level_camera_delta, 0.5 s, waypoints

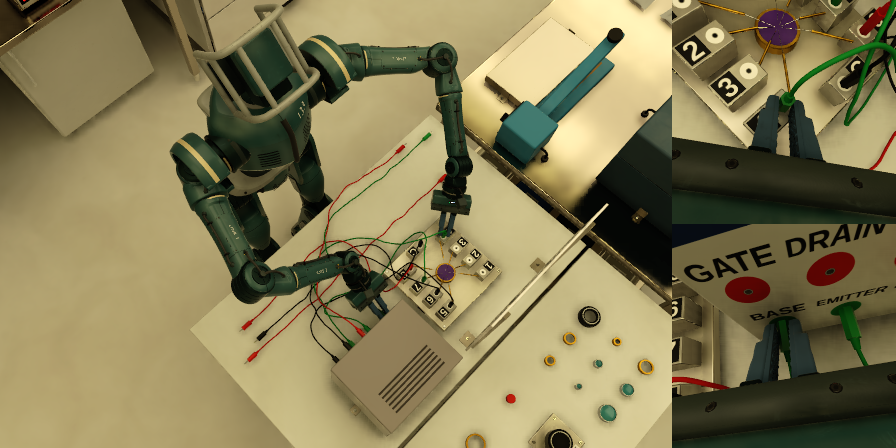R 125 1728 405, 53 67 -53, -72 1 -70, 12. L 313 1718 652, -12 74 -66, -98 0 17, 12. Base. Camera 1783, -1 93 37, 100 1 0

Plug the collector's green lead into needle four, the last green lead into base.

R500500500500500500515 L500500500500500500515 B500500500
